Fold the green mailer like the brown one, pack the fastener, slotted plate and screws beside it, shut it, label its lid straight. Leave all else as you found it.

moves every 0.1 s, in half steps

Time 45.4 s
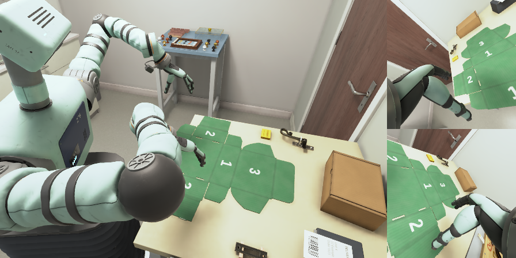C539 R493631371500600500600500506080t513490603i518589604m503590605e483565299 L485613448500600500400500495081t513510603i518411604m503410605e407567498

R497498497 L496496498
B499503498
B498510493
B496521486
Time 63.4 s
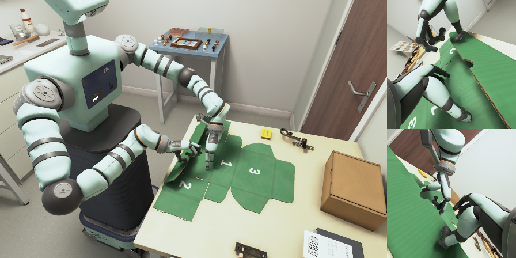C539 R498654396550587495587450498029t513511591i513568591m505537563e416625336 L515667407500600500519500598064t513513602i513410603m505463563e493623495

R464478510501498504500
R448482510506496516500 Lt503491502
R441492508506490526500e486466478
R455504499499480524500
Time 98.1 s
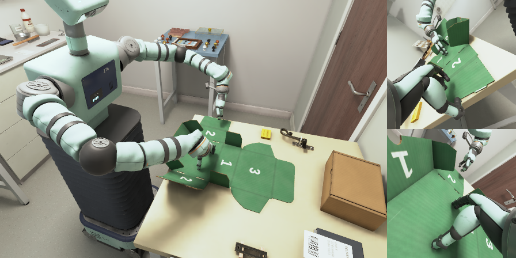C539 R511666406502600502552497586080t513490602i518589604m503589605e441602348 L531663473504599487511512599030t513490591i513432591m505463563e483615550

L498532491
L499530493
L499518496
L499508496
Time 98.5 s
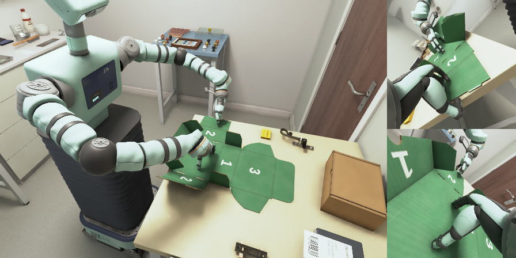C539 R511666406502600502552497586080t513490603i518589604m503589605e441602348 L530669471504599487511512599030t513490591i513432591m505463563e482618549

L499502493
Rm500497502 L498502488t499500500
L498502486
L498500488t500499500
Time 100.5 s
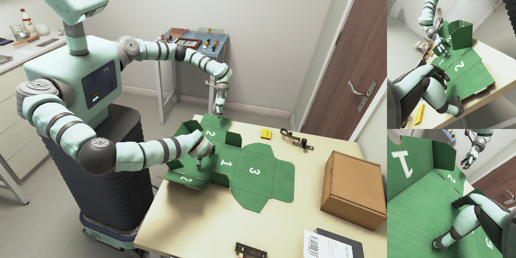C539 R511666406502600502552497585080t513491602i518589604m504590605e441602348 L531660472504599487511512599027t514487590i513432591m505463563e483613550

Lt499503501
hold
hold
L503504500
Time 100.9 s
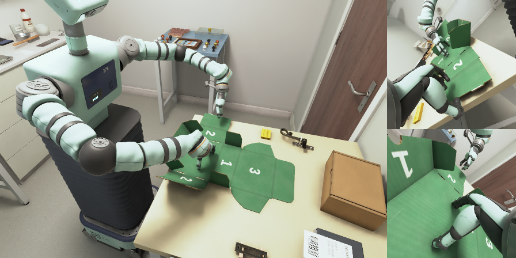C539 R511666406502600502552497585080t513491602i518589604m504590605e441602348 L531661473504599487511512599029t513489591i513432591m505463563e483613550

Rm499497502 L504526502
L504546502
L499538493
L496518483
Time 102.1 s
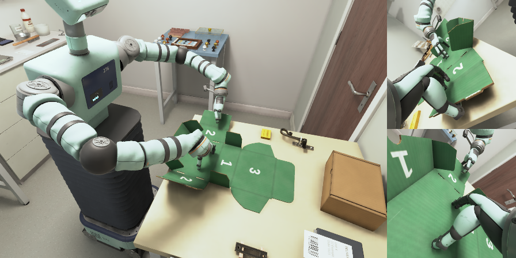C539 R511666406502600502552498586080t513490602i518589604m504590604e441602348 L528661465504599487511512599029t513490591i513432591m505463563e484616547

L486422462
Rt500504501m499497503 L481420450
L478424440
L476432431
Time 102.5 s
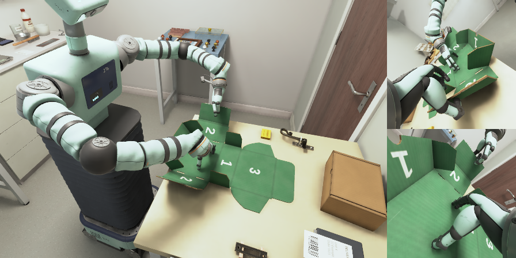C539 R511666406502600502552497586080t513490602i518589604m503590605e441602348 L524644453504599488511512599029t513490591i513432591m505463563e489608544

L474444423
L473458418
Rm499498503 L469472416e526484444
L470484421
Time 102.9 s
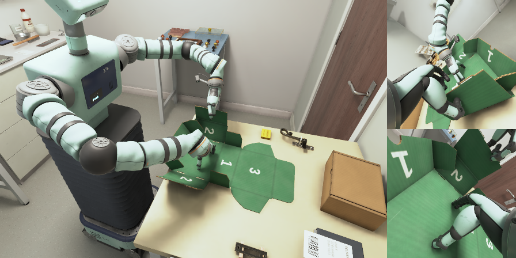C539 R511666406502600502552497586080t513490602i518589604m503590605e441602348 L518636438504599488511512599029t513490591i513432591m505463563e495604532

L478494437t501499499
L489498465
L509494516
L527488563
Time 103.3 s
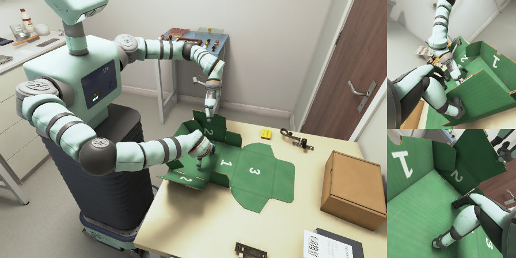C539 R511666406502600502552497586080t513491603i518589604m504590605e441601348 L516635433504599488511512599028t514489590i513432591m505463563e496603528

L531490574t500501500
Rm498497502 L526498562
L524500553
L524500553
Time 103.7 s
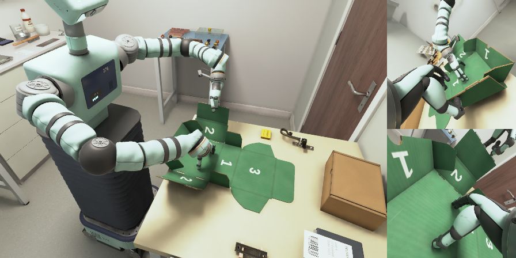C539 R511666406502600502552497586080t513491603i518589604m503590605e441602348 L521634445504599487511512599029t514489591i513432591m505463563e493602538

Rm499497502 L524498556
L524496553
L517498533
L508500512
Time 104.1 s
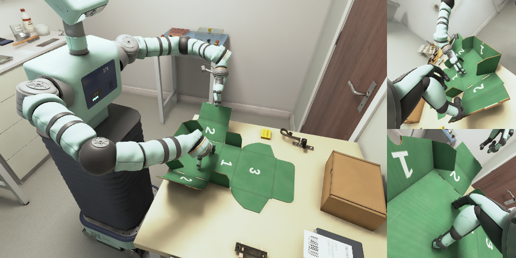C539 R511666406502600502552497586080t513490602i518589604m503590605e441602348 L525633456504599487511512599029t514489591i513432591m505463563e490601544

L503500500
hold
hold
hold
L508500494502502499500t500499500
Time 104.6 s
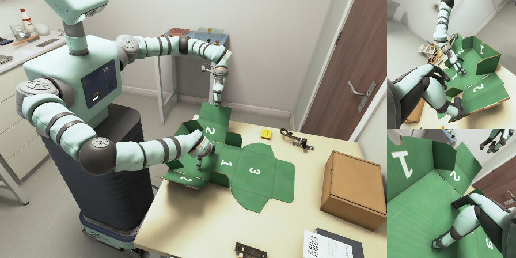C539 R511666406502600502552497586080t513490602i518589604m503590605e441602348 L525633456504599487511512599029t514489591i513432591m505463563e489601544

L530504464504504492500t500494500i500506500
L554510434506508485500t501489500i501511500
L564520417506510482500t500494499i501505499m500500499
L564530417506510479500t500502500i500501500m499500500
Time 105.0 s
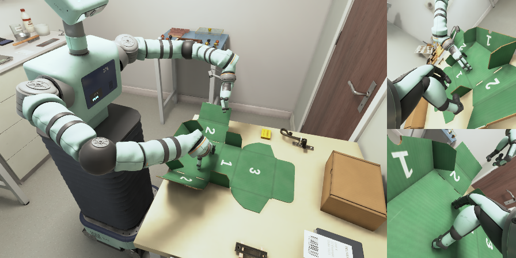C539 R511666406502600502552497586080t513490602i518589604m503590605e441602348 L534636444512599490518508598017t514481590i514440591m505463562e496603530

L559544424506510479500t500501500i500503500
L553554432506510479500
L541562450504506483500t500497500
L527564470501504489500t500495500m501500500
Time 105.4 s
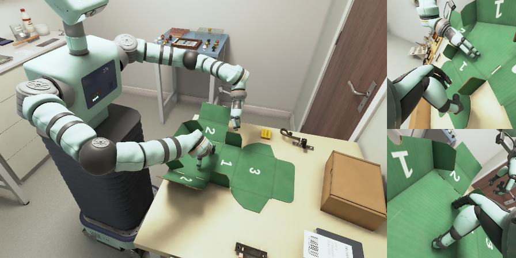C539 R511666406502600502552497586080t513490602i518589604m504590605e441601348 L545647430524597493525501597017t514482590i514442591m505463562e498609511

L512556487500502494500t501494498i501505498m501500499
L505546496t501487496i502513495m501500497
L503528500t500499500i500500501m500500501
Li499495502m500500501
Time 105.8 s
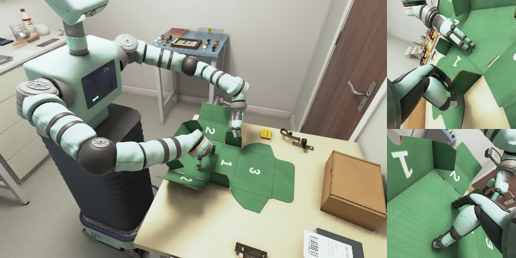C539 R511666406502600502552497586080t513490602i518589604m503590605e441601348 L547656428526596493526500597004t514473588i516450589m506463561e497614508

hold
hold
Lm500500501
hold
Lt501496500i501505500
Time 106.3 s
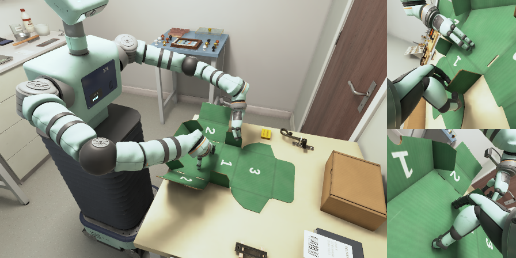C539 R511666406502600502552497586080t513491602i518589604m503590605e441602348 L547656428527596493526500597012t514478590i514443591m506464562e497614508

hold
hold
Lt500498500i500505500
Rm499497501 Lt500498500
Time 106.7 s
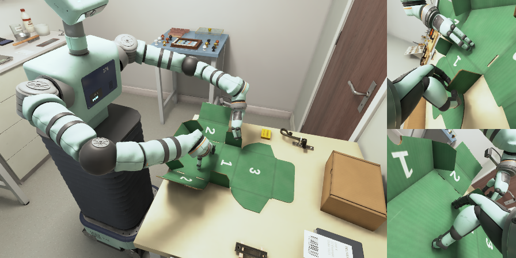C539 R511666406502600502552497586080t513491602i518589604m503590605e441602348 L547656428527596493526500597004t515473590i515449591m506464562e497614508

Li500505500
Lt500498500i501505500
Lt500497500i501505500
Lt500497500i500499500
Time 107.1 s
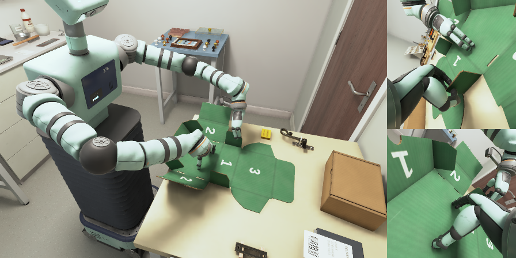C539 R511666406502600501552498586080t513490602i518589604m503590604e441601349 L547656428527596493526500597000t515471590i516454592m506464562e497614508

Rm500496503 Lt500496500
Lt500496500i499498500
Lt500499499i500503499
Lt501494496i502509496m500500498
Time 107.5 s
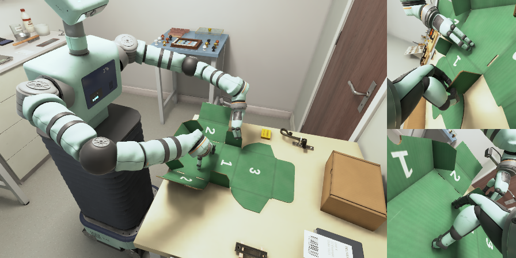C539 R511666406502600502552497586080t513490602i518589604m504590605e441601348 L547656428527596493526500597000t515469590i516454591m506463562e497614508

Rm499496503 Lt502488492i503513492m500500497
Lt502483489i503515489
Lm500500497
Li504516489
Lm500500497
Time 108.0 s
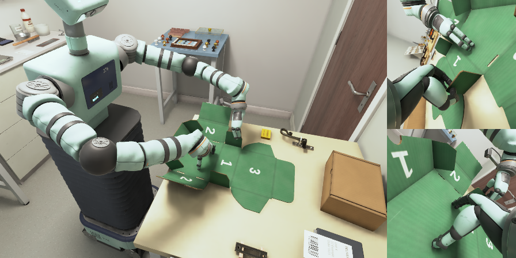C539 R511666406502600502552497586080t513491603i518589604m504590605e441601348 L547656428526596493526500597000t514468590i516456591m506463558e497614508

hold
L501498502t503483489i504516488m500500497
L497494503
L490490503e503490516
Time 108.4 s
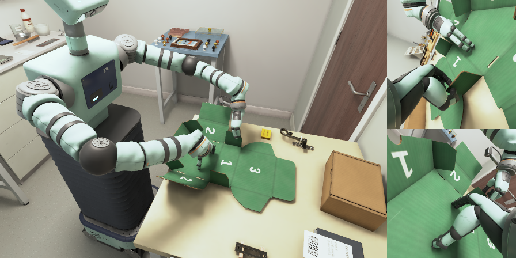C539 R511666406502600502552497586080t513491603i518589604m504590605e441601348 L546656428527596493526500597000t514468590i516456591m506463555e497614508

L484486506m500500498
L475484508500500500500
L469484510
Rm499495503 L463488513
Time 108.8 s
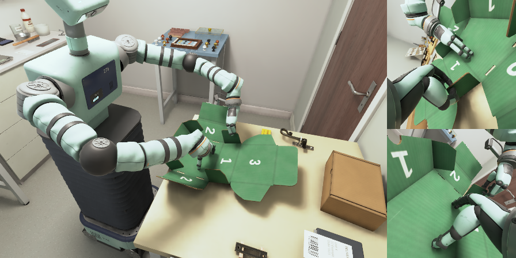C539 R511666406502600502552497586080t513491603i518589604m504590605e441601348 L541653429527596493526500597000t514467590i516456591m506463553e497612514

L459492514
L458496512500500500500
L458502512
L459508514
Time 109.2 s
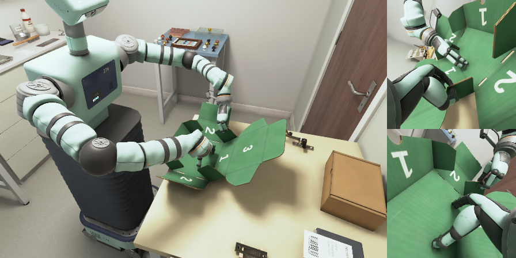C539 R511666406502600502552497586080t513491603i518589604m504590605e441602348 L533651432528596492526500597000t514467590i516456591m506463553e496611522

Rm498495502 L460514515
L463520515
L466524513
L472526510
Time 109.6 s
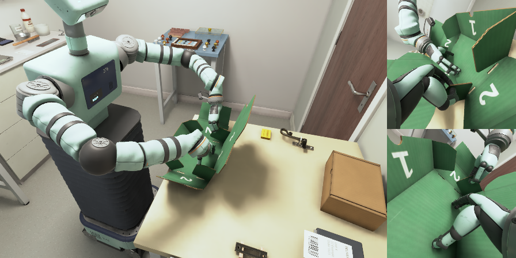C539 R511666406502600502552497586080t512491602i518589604m503590605e441602348 L523654435528596492526500597000t514467590i516456591m506463553e495613527

L481524508
L487520506
L493516504500500500500
L497514503
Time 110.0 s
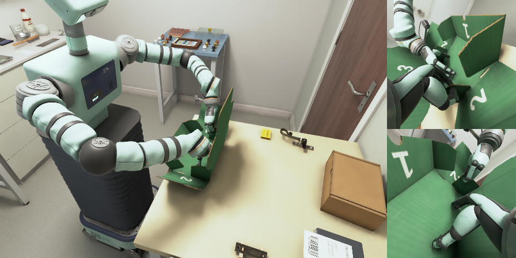C539 R511666406502600502552497586080t512491602i518589604m503590605e441602348 L520657436529595492526500597000t514467590i516456591m506463553e493614530

L500516500501500502500
Rt501503500 L503520500
Rm500495502 L504524499
L504524499
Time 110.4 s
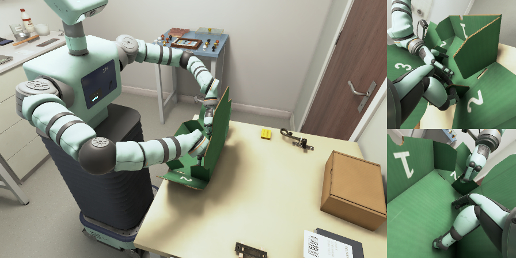C539 R511666406502600502552497586080t512491602i518589604m502591605e441602348 L520659436529595492526500597000t514468589i516456591m506463552e493615530

hold
Rm501494503 L506522500
hold
Rt502503501m502493503
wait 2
Rt503503500
Rm502493502
hold
Rm502492502
Rt503503501
